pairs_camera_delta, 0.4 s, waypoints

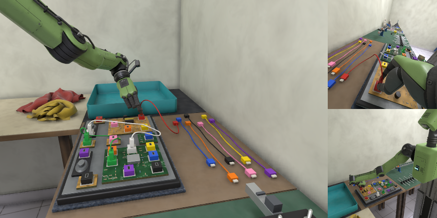R -97 2 878, 37 86 34, 15 31 -94, 5, tips 15 33 124, 15 61 125, 7 45 63, -10 43 56. Base. Camera 359, -1 -95 -32

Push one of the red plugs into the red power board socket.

position x=+1 y=+4 z=+3 rotation rx=-2.5 ry=-5.2 rz=+2.5 grip=-5 thumb thumb_x=+2 thumb_y=+31 thumb_z=-14 index index_x=+6 index_y=-30 index_z=-14 middle middle_x=+0 middle_y=+0 middle_z=+0 ring ring_x=+0 ring_y=+0 ring_z=+0 | base forward=+0 left=+0 turn_left=+0.0
